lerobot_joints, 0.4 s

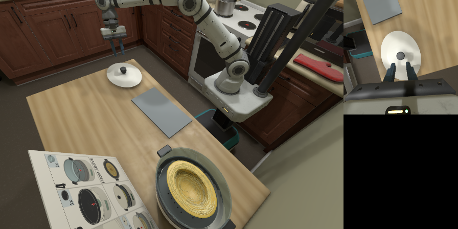R joints 42 43 60 15 87 55, 572 -377 1007, 5 31 -95, 99 -15 0, 28. Torso joints 427. Base. Camera 808 390 1499, -39 -47 -79, -82 57 7
{"j1.pos": 41.7, "j2.pos": 43.2, "j3.pos": 59.5, "j4.pos": 15.3, "j5.pos": 87.5, "j6.pos": 54.8, "grip.pos": 26, "t1.pos": 427.2, "forward.pos": 0.0, "left.pos": 0.0, "turn_left.pos": 0.0}

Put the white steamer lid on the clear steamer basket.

{"j1.pos": 40.4, "j2.pos": 43.2, "j3.pos": 67.9, "j4.pos": 15.9, "j5.pos": 79.1, "j6.pos": 53.7, "grip.pos": 54, "t1.pos": 427.2, "forward.pos": 0.2, "left.pos": 0.0, "turn_left.pos": 0.0}
